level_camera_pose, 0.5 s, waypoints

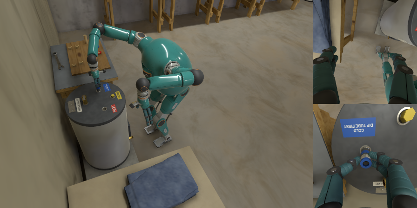R -425 1136 1270, -1 100 0, 38 0 -93, 15, tips 0 -16 144, 12 16 146, -12 16 146. L -46 971 830, 0 100 0, -52 0 85, 126, tips 0 75 145, 12 -74 147, -12 -74 147. Base. Camera 2001, 2 73 69, 100 -3 0
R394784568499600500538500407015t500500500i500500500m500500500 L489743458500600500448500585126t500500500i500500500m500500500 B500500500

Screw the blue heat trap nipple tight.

R394784567499600500429499429001t500528485i500478490m500477490 L488743458
